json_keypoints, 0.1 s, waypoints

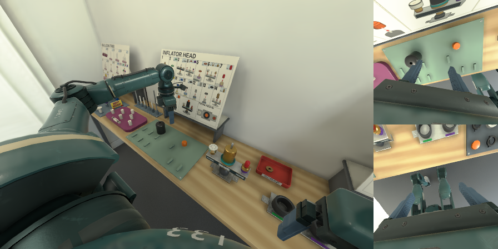R 243 -99 215, 0 0 -100, 0 -100 0, 110. L 452 433 141, 1 -1 -100, -49 -87 0, 66. Base. Camera 98 53 480, 63 49 -60, 61 -79 0
{"right": {"points": [243.4, -98.8, 335.3, 243.4, -33.7, 215.3, 243.3, -163.7, 215.3]}, "left": {"points": [450.8, 433.6, 260.9, 430.4, 395.3, 141.1, 472.7, 469.9, 140.7]}, "base": [0.0, 0.0, 0.000]}

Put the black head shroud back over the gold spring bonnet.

{"right": {"points": [243.6, -98.4, 335.7, 243.6, -33.4, 215.7, 243.5, -163.4, 215.7]}, "left": {"points": [453.5, 495.1, 239.5, 441.8, 452.7, 119.9, 466.4, 534.8, 119.1]}, "base": [-0.5, -0.1, 0.000]}
